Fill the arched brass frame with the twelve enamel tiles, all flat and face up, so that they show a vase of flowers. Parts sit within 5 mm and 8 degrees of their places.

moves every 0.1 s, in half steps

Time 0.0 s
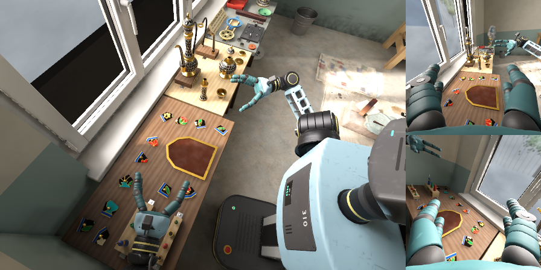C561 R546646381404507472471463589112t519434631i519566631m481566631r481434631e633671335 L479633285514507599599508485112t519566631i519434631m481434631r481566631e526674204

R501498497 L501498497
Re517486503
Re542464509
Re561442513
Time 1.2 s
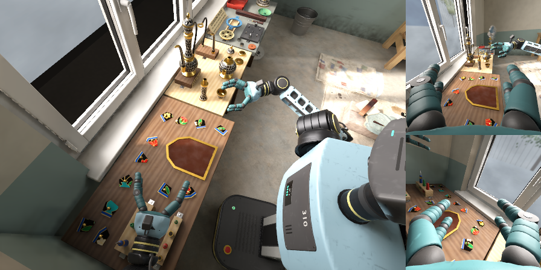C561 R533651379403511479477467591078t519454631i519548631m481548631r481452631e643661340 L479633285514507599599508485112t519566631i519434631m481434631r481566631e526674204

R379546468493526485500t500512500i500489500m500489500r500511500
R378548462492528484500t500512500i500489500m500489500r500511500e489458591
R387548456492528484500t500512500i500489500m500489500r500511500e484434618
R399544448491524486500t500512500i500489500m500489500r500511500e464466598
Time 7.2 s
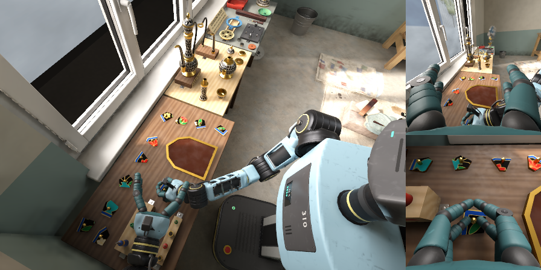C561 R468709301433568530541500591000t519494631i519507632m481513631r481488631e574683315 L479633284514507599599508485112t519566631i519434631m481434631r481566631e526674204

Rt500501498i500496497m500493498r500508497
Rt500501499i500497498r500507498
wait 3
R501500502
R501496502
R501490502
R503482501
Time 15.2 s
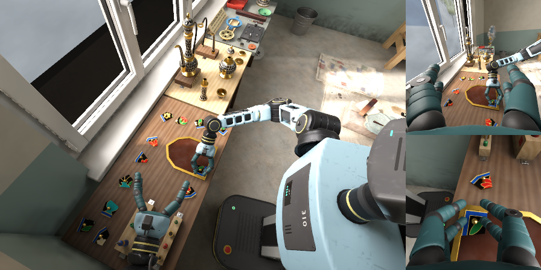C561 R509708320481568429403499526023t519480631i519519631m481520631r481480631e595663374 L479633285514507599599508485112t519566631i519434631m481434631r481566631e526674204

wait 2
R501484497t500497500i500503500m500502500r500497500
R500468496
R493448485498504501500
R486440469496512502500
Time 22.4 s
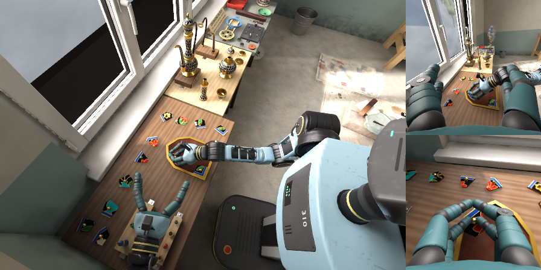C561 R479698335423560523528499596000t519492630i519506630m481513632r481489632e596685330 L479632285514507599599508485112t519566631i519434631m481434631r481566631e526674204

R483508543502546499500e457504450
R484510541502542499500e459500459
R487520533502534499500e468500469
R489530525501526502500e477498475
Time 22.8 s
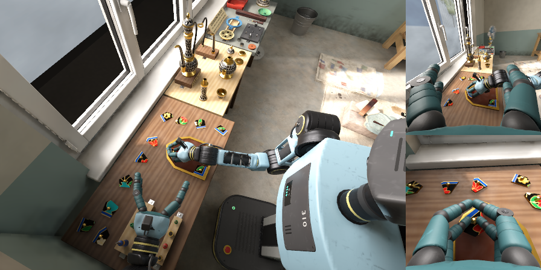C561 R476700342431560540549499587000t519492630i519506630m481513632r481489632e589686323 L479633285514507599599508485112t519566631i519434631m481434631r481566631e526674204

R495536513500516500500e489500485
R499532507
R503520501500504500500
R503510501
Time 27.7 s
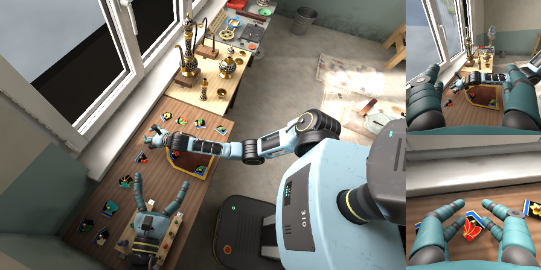C561 R448705362430556544553500585028t519478631i519522631m481523631r481477631e563679330 L479633285514507599599508485112t519566631i519434631m481434631r481566631e526674204

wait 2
R502510499t500505500i500495500m500495500r500504500
R502522499
R502526499t500505500i500495500r500504500
R502522499t500505500i500495500m500495500r500504500
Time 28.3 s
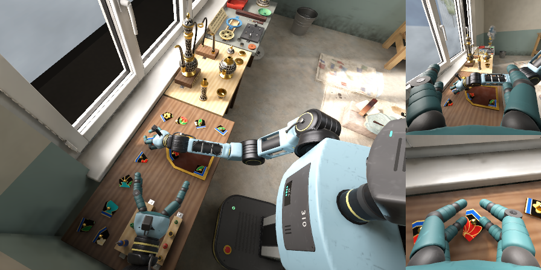C561 R448707362430556544553500585021t519482631i519519631m481519631r481480631e563679330 L479632285514507599599508485112t519566631i519434631m481434631r481566631e526674204

R502512499t500505500i500495500m500495500r500504500
Rt500505500i500495500r500504500
Rt500505500i500495500m500495500r500504500
Rt500505500i500495500m500495500r500504500
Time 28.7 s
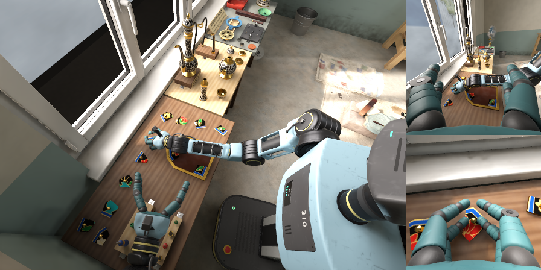C561 R448709362430556544553500585009t519488631i519513631m481514631r481485631e563679330 L479632285514507599599508485112t519566631i519434631m481434631r481566631e526674204

Rt500505500i500495500m500495500r500504500
Rt500505500i500495500m500495500r500504500
Rt500505500i500495500m500499500r500499500
Rt500501499i500498499m500496498r500502499
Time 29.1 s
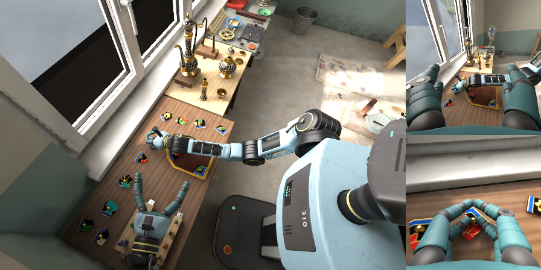C561 R449709362430556544553500585000t519494631i519508632m481513632r481486631e563679330 L479632285514507599599508485112t519566631i519434631m481434631r481566631e526674204

Rt500504497i500492496m500490495r500508496
Rm500490496r500509497
Rt500502499i500497498m500494498r500505499
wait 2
R502498499
R502494499
R502486499
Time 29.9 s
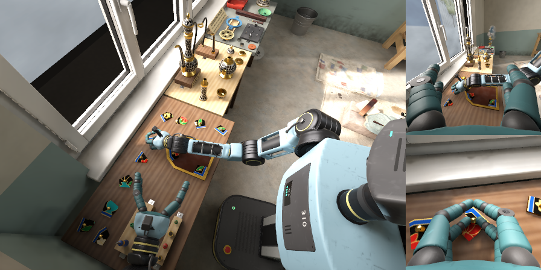C561 R448709362430556544553500585000t519494630i519507630m481512631r481488631e563679330 L479633285514507599599508485112t519566631i519434631m481434631r481566631e526674204

R502478499
R503470501
R503468501
R500470500
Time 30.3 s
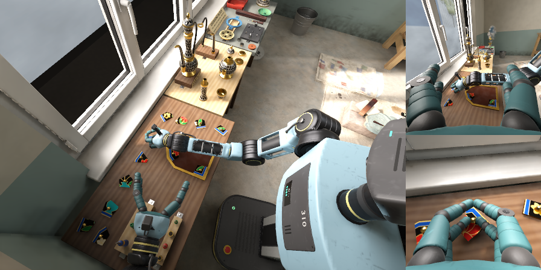C561 R449705362430556544553500585000t519494630i519507630m481512631r481487631e563679330 L479632285514507599599508485112t519566631i519434631m481434631r481566631e526674204

R500478500
hold
R502492499
hold
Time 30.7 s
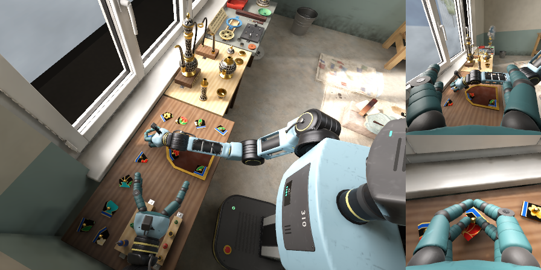C561 R448703362430556544553500585000t519494630i519507630m481512631r481487631e563679330 L479633285514507599599508485112t519566631i519434631m481434631r481566631e526674204

hold
hold
R510488498500496500500
R521480497500492500500
R539474493500484500500
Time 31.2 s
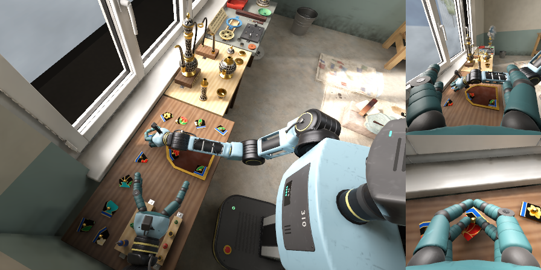C561 R449701362429556543552500586000t519494630i519507630m481512631r481487631e564679330 L479633285514507599599508485112t519566631i519434631m481434631r481566631e526674204

R555476490500476500500
R570480485498466501500e584520547
R582484482499460503500e599514560
R589490478499458503500e606506567
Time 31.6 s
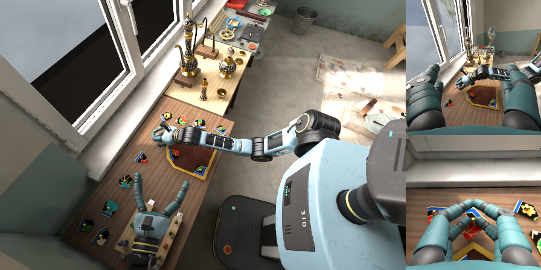C561 R459698360423556531538500593000t519494630i519507630m481512631r481487631e576682336 L479633285514507599599508485112t519566631i519434631m481434631r481566631e526674204

R591498478501456502500
R587504477500458500500
R577512480500462500500
R561524485498470501500
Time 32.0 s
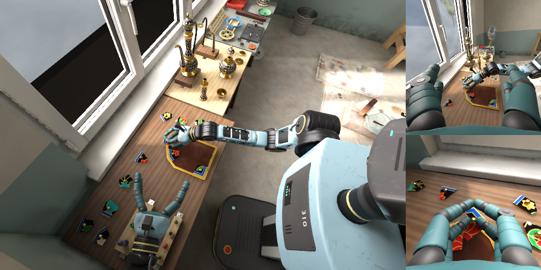C561 R473698356418556513515500599000t519494630i519507630m481512631r481487631e593681347 L479632285514507599599508485112t519566631i519434631m481434631r481566631e526674204

R543536489498480501500
R526538494498488501500
R512532497
R505520497
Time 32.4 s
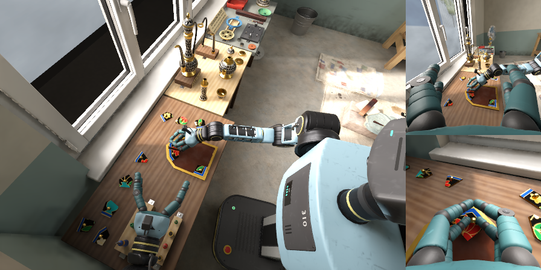C561 R478704354417555505506501600000t519494630i519507630m481512631r481487631e600679350 L479633285514507599599508485112t519566631i519434631m481434631r481566631e526674204

hold
hold
hold
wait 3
R500500500500496500500
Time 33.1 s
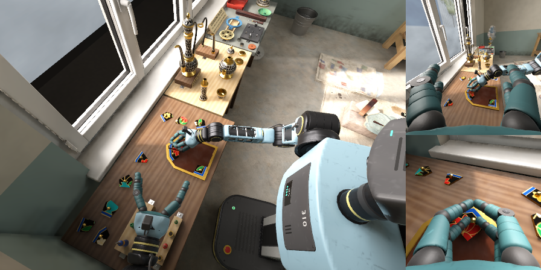C561 R478706354417555504506501600000t519494630i519507630m481512631r481487631e601679350 L479633285514507599599508485112t519566631i519434631m481434631r481566631e526674204

R500502500499494498500
R500504500
R499506498
R498506496
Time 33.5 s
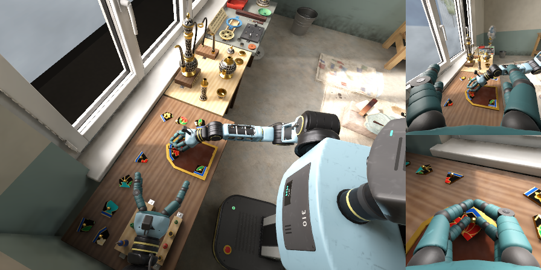C561 R478706354417556502504502600000t519494630i519507630m481512631r481487631e600679352 L479633285514507599599508485112t519566631i519434631m481434631r481566631e526674204

R498506496
R496504497
R496502497
R496500497
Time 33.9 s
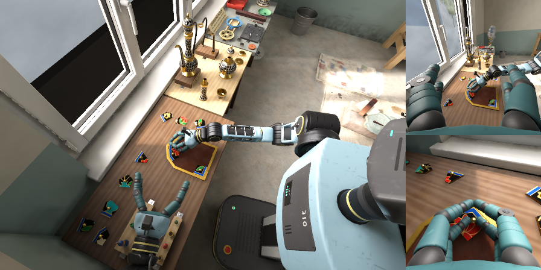C561 R477708354417556502503502600000t519494630i519507630m481512631r481487631e599679351 L479633285514507599599508485112t519566631i519434631m481434631r481566631e526674204

R499500498
hold
R502500499
hold
